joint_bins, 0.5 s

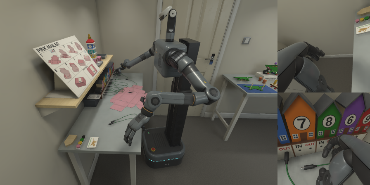R joints -16 68 -13 87 50 -22 69, 482 -589 43, 30 36 -88, 68 -73 -7, 14, tips 17 25 107, 26 68 109, 6 44 74, -13 40 66. L joints -36 49 23 127 35 -65 37, 386 524 175, 0 0 -100, -88 -47 0, 96, tips 17 13 122, 29 -106 123, 6 -107 125, -18 -107 121. Torso joints 735. Base. Camera 446 1035 743, -13 -85 -51, -99 15 0

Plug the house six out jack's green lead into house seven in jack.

134 123 124 124 124 127 127 38 128 128 128 128 128 128 128 128 128 128 128 128 128 128 128 128 128 128 128 255 128 128 128 128 128 128 128 128 128 128 128 128 128 128 128 128
